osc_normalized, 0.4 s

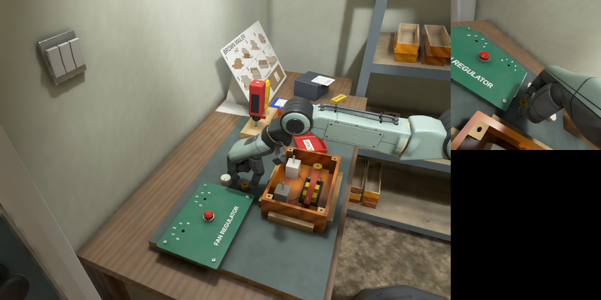R 299 558 48, 0 0 -100, 50 87 0, 8, tips 20 37 148, 21 74 150, 9 54 76, -14 52 68. Base. Camera -342 648 649, 80 -5 -60, -10 -99 -6

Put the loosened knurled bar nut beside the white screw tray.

[0.001, 0.003, -0.011, -0.008, 0.004, -0.001, 1.00, -0.001, -0.023, 0.007, -0.002, 0.018, 0.008, 0.000, 0.000, 0.000, 0.000, 0.000, 0.000, 0.000, 0.000, 0.000]
